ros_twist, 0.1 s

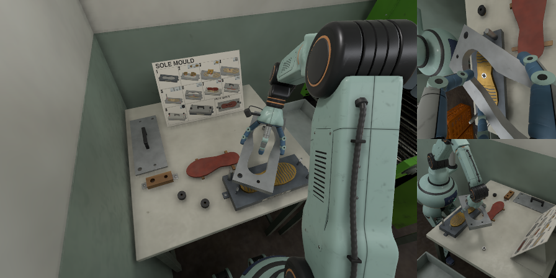R 370 -126 995, -45 36 -82, 63 -52 -58, 108, tips 0 -34 146, 70 25 147, -72 28 146. Base. Head -19 50. Camera 46 185 1526, 61 -21 -76, -32 -95 0

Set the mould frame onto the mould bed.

twist: {linear: {x: -0.052, y: -0.004, z: 0.008}, angular: {x: 0.01, y: 0.00, z: -0.72}}
gripper: {position: 0.093}
thumb: {thumb_x: 0.000, thumb_y: 0.000, thumb_z: 0.000}
index: {index_x: 0.000, index_y: 0.000, index_z: 0.000}
middle: {middle_x: 0.000, middle_y: 0.000, middle_z: 0.000}
cmd_vel: {linear: {x: 0.000, y: 0.000}, angular: {z: 0.00}}
head: {pan: 0.00, tilt: 0.00}
